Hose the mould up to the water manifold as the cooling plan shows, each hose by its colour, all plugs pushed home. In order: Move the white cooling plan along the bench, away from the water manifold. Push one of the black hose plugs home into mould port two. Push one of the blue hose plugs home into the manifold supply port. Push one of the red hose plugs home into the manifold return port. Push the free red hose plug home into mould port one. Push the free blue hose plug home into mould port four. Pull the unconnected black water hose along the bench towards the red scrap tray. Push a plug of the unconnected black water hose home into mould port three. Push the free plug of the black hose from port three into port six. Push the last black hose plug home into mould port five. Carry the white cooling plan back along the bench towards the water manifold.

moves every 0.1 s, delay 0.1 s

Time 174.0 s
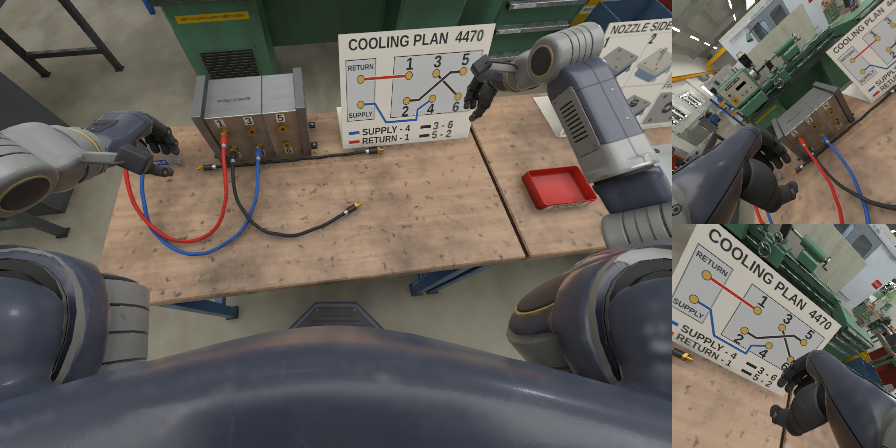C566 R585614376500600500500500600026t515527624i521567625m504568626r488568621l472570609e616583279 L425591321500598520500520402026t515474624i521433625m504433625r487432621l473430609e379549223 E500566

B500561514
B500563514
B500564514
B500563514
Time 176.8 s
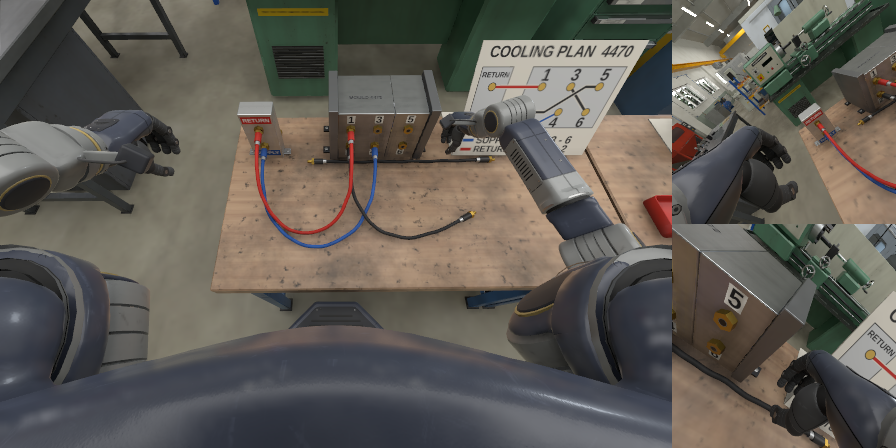C566 R582644376500600500499500600026t515527624i521567625m504568626r488568621l472570609e607596276 L426591322500598520500520402026t515474624i521433625m504433625r487432621l473430609e377548223 E500566

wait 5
R501499499
hold
hold
hold
R498506499
R496514499
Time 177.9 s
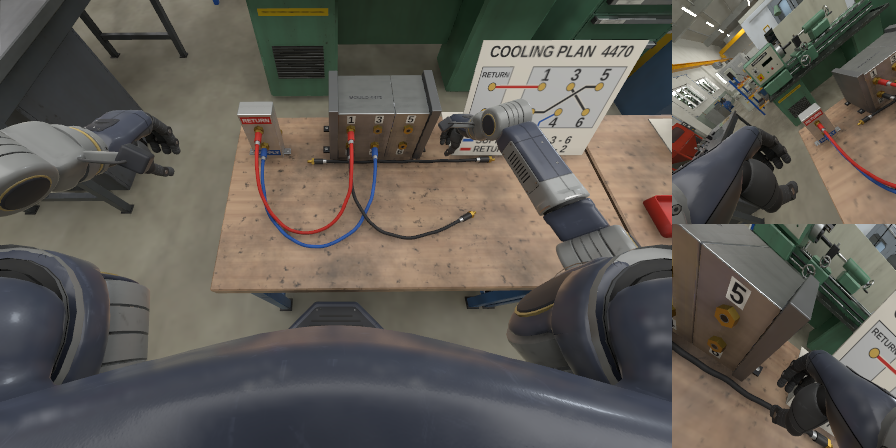C566 R582646376500600500500500600026t515527624i521567625m504568626r488568621l472570609e607597275 L426591322500598520500520402026t515474624i521433625m504433625r487432621l473430609e377548223 E500566

R494521499
R494523499
R496523499
R499518499e496504500
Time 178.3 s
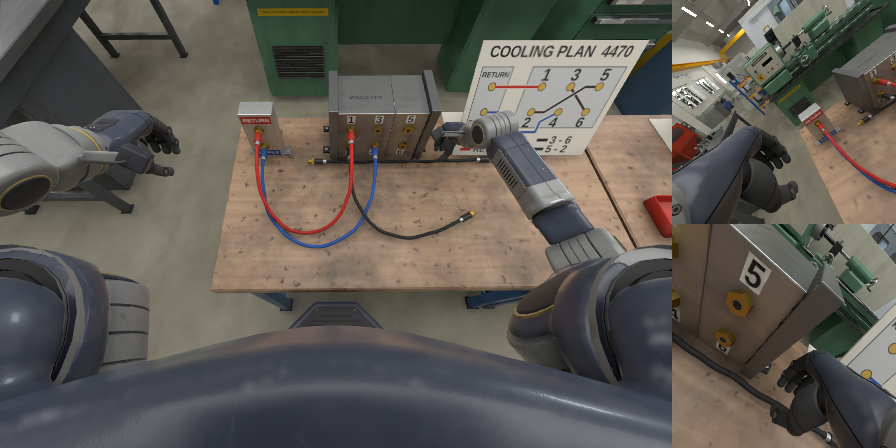C566 R580655376500600500499500600026t515527624i521567625m504568626r488568621l472570609e604601275 L426591322500598520500520402026t515474624i521433625m504433625r487432621l473430609e377548223 E500566

R499513499e498501500
R500508499
R500504499
hold
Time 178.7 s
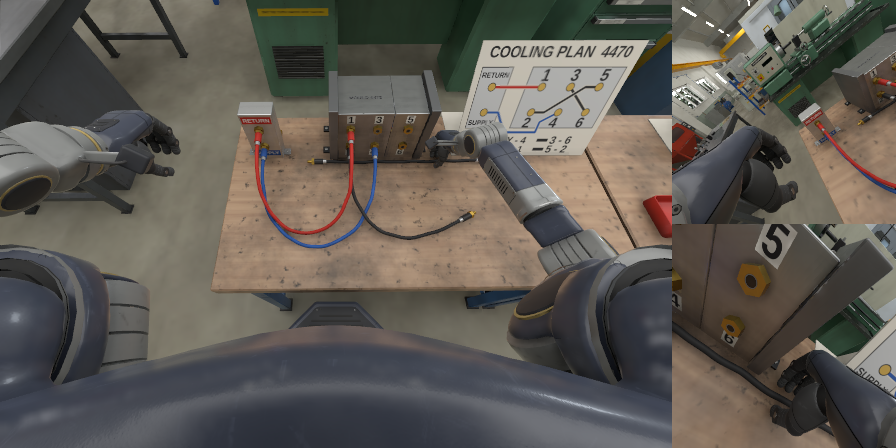C566 R580661376500600500499500600026t515526624i521567625m504567625r488568621l472570609e603602275 L426591322500598520500520402026t515474624i521433625m504433625r487432621l473430609e377548223 E500566

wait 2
R501501499
Rt500503500i500496500m500495500r500496500l500495500
Rt500504500
Ri500495500m500494500r500495500l500494500
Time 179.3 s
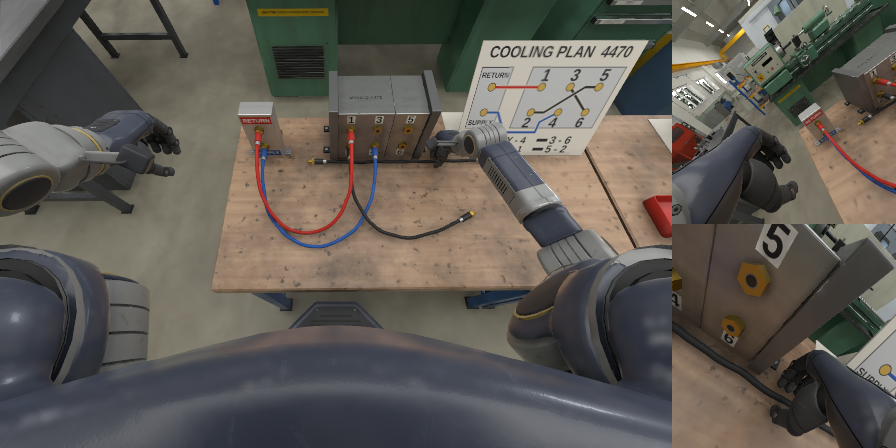C566 R580661377500600500499500600026t515526624i521567625m504567625r488568621l472569609e603602276 L426591322500598520500520402026t515474624i521433625m504433625r487432621l473430609e377548223 E500566

Rt500505500i500495500m500495500r500495500l500494500
Ri500495500m500495500r500495500l500494500
Rt500505500i500495500m500494500r500495500l500494500
R500501499t500506500i500495500m500494500r500495500l501494500
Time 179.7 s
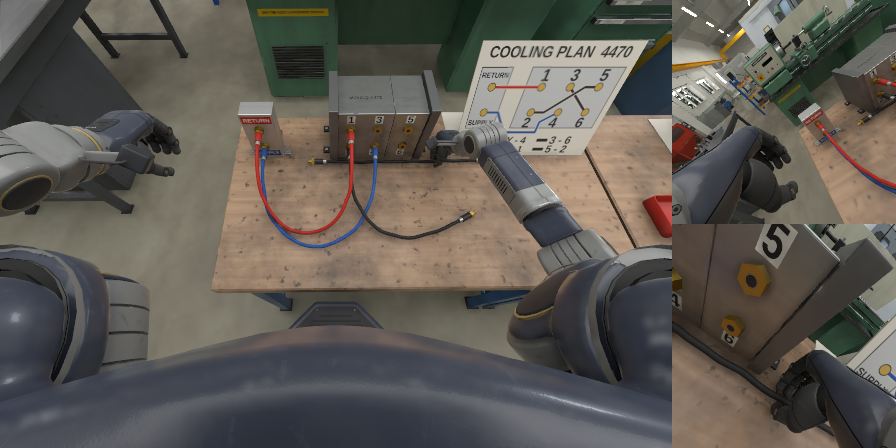C566 R580661377500600500499500600015t515530625i521560626m504559626r488560621l472560610e603602276 L426591322500598520500520402026t515474624i521433625m504433625r487432621l473430609e377548223 E500566

Rt500507500i500494500m500494500r500495500l501494500
Rt500508499i500494499m500494499r500495500l500494500
Rt500509499i500494500m500493499r500495500l500494500
Rt500505499i500494499m500497499r500495500
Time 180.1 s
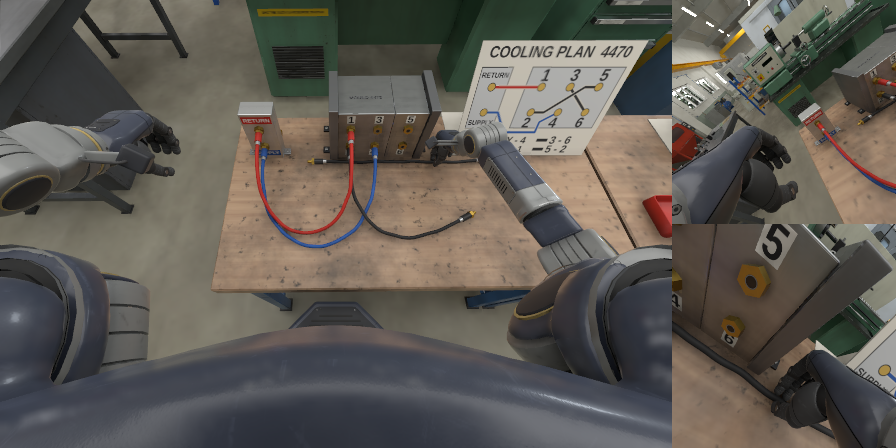C566 R580661377500600500499500600007t515532626i521554626m504554627r488554622l472553610e603602276 L426591322500598520500520402026t515474624i521433625m504433625r487432621l473430609e377548223 E500566

Ri500494499r500495500
R501502498t500511497i500496499m500495498r500496500
Rt501518495i499494497m500493497
Rt501525492i499491496m501492496
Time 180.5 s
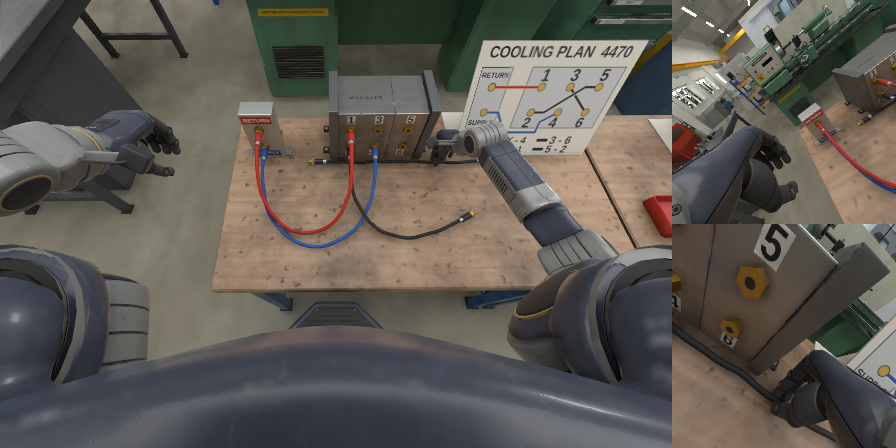C566 R580660377500600500499500600006t516531626i521551626m504553627r488549622l472549610e603602276 L426591322500598520500520402026t515474624i521433625m504433625r487432621l473430609e377548223 E500566

Rt502526491
hold
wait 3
R501502498500501500500
R504498497
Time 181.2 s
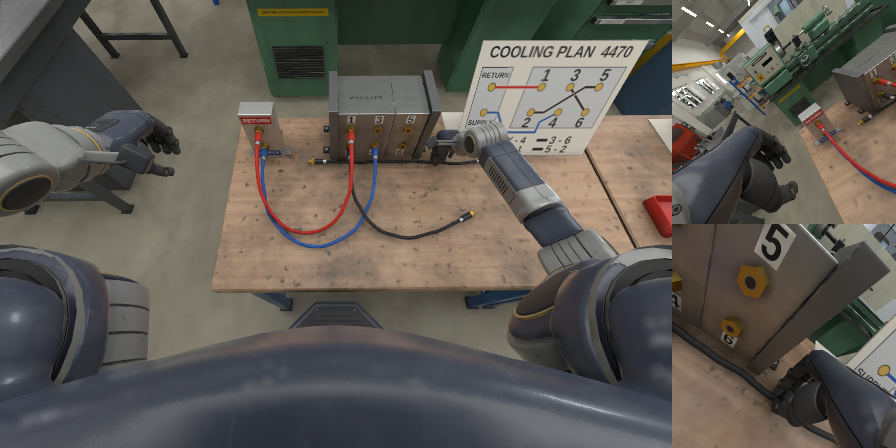C566 R580661377500600500499500600004t516533626i522552626m504552626r488547622l472549610e603602276 L426591322500598520500520402026t515474624i521433625m504433625r487432621l473430609e377548223 E500566

R509495495500502500500
R518495493500504500500i498489495
R526497490500505501500
R533499487500507501500
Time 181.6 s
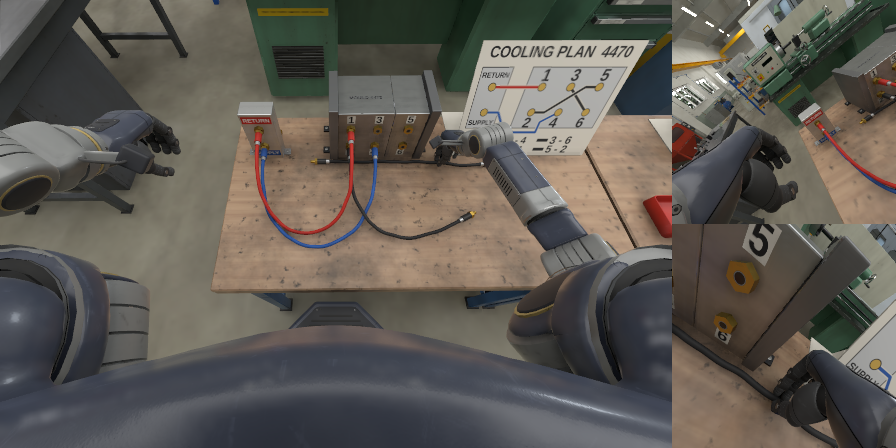C566 R584659375500600500503500600004t516533626i521553626m504552627r488547622l472549610e604602273 L426591322500598520500520402026t515474624i521433625m504433625r487432621l473430609e377548223 E500566

R539500485500508500500e508500482
R542500483500509499500e509499482
R543499482500509500500e508499481
R541500479500508500500e506500479
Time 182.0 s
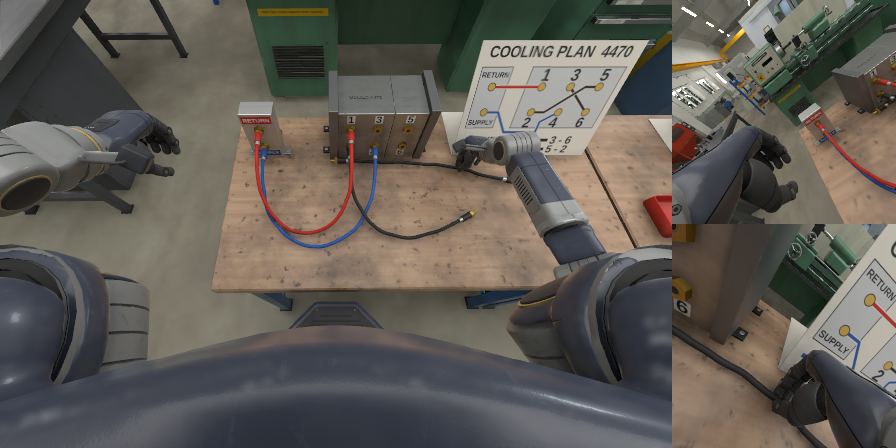C566 R600659369500600500514500599004t515534626i520554626m504552626r488547622l472549610e607603265 L426591322500598520500520402026t515474624i521433625m504433625r487432621l473430609e377548223 E500566

R540500476500508500500
R538500473500507500500
R537501471500506500500
R535501469500506500500
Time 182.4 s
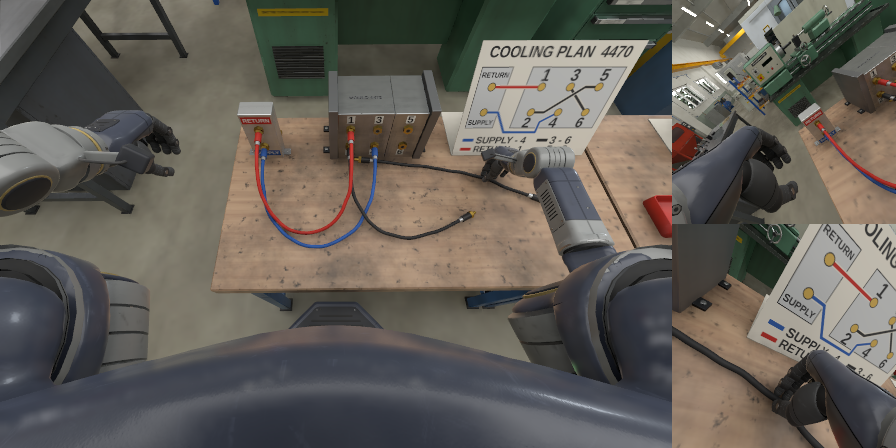C566 R617660359500600500526500597004t515534626i520554626m504552626r488547622l472549610e609603255 L426591322500598520500520402026t515474624i521433625m504433625r487432621l473430609e377548223 E500566

R534501468500506500500e502499475
R534501468499506500500
R535501469499506499500
R533501470500505499500
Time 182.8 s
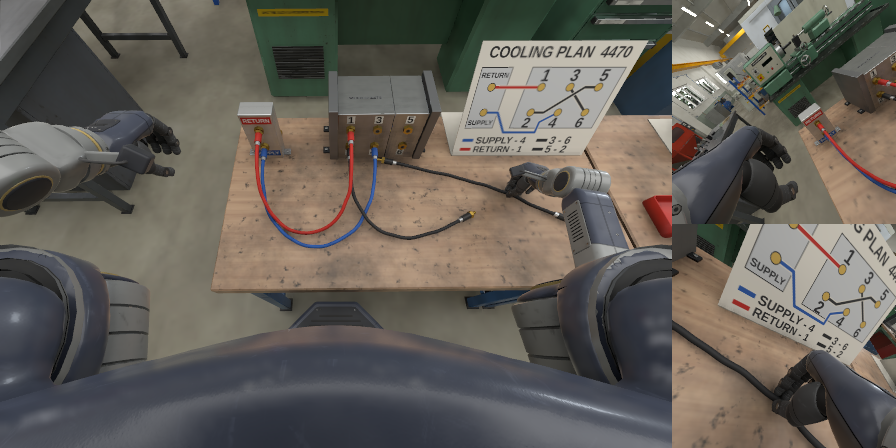C566 R632661346500600500534500594004t515534626i520553626m504552626r488547622l472549610e609604244 L426591322500598520500520402026t515474624i521433625m504433625r487432621l473430609e377549223 E500566

R530501472500505500500
R525501476500504500500
R520501481499503500500
R515502486499503500500e502497493
